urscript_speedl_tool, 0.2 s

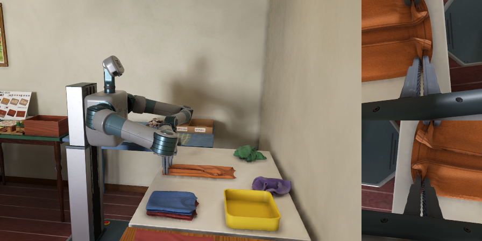R -74 675 1640, 2 99 14, 99 0 -13, 5. L -58 674 1762, -2 99 -14, -99 0 13, 6. Base. Camera 1472, 0 22 98, 100 -2 0

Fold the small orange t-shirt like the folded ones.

speedl(in_tool([0.001, 0.007, 0.000, 0.00, 0.00, 0.00]), a=5) # right
rq_move(243) # right
speedl(in_tool([-0.002, -0.007, 0.000, 0.00, 0.00, 0.00]), a=5) # left
rq_move(241) # left
set_base([0.000, 0.000, 0.00])
